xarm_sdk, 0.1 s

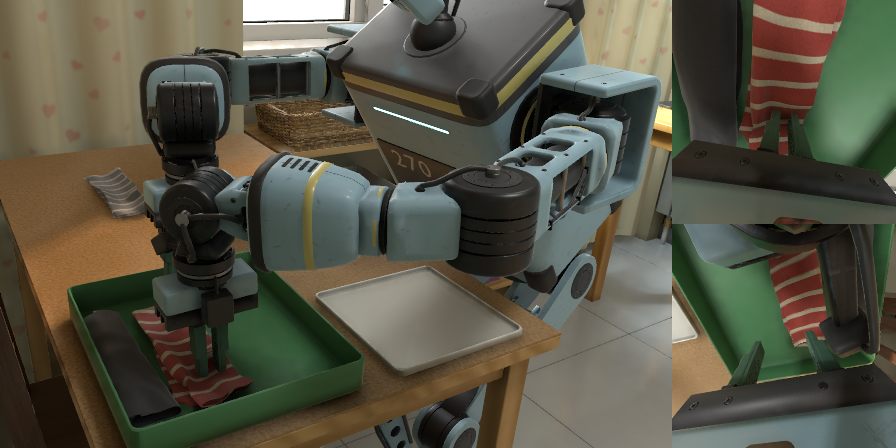R 569 14 92, -1 1 -100, 99 -12 -1, 59. L 609 126 19, -2 1 -100, -99 11 2, 12. Base. Camera 925 745 506, -58 -71 -40, -79 61 5
right.set_servo_cartesian([569.1, 13.7, 92.1, -179.3, -0.2, 83.2])
right.set_gripper_position(454)
left.set_servo_cartesian([609.4, 126.3, 18.9, 178.7, 0.4, -96.4])
left.set_gripper_position(94)
base.move(0.0, 0.0, 0.0)

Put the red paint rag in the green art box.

right.set_servo_cartesian([569.5, 13.8, 91.8, -179.3, -0.2, 83.2])
left.set_servo_cartesian([610.4, 126.0, 16.9, 178.6, 0.5, -96.4])
left.set_gripper_position(95)
base.move(-0.1, -0.1, 0.0)
